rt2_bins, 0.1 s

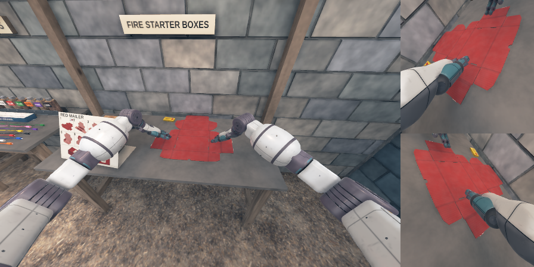R 815 -97 844, -17 -12 -98, 80 56 -21, 34, tips 73 128 92, 37 174 124, 6 190 126. L 815 373 845, -17 12 -98, -81 55 21, 35, tips 73 -128 92, 37 -177 120, 6 -190 125. Base. Camera 202 8 1454, 78 7 -62, 10 -100 0

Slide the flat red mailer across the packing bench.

0 128 128 123 128 128 128 182 128 128 128 128 128 128 128 128 128 128 128 123 128 128 128 180 128 128 128 128 128 128 128 128 128 128 128 128
